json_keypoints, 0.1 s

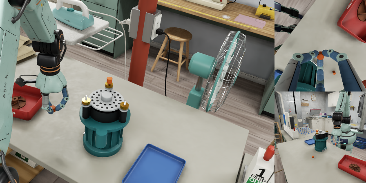R 432 9 112, 1 0 -100, 99 -17 1, 13, tips 0 -14 146, 13 7 146, -12 7 146. Base. Camera -286 -227 733, 82 -4 -58, 4 -99 13
{"arm": {"points": [430.2, 9.5, 231.7, 415.5, 12.2, 111.5, 447.7, 6.7, 111.9], "thumb": [0.0, -13.9, 146.2], "index": [13.3, 6.7, 146.2], "middle": [-12.4, 7.1, 145.6]}, "base": [0.0, 0.0, 0.000]}

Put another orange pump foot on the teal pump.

{"arm": {"points": [430.0, 9.1, 282.7, 420.7, 10.8, 162.6, 440.5, 7.4, 162.7], "thumb": [0.0, -4.1, 141.3], "index": [-0.3, -0.8, 138.6], "middle": [0.2, 0.2, 138.3]}, "base": [0.0, 0.2, 0.000]}
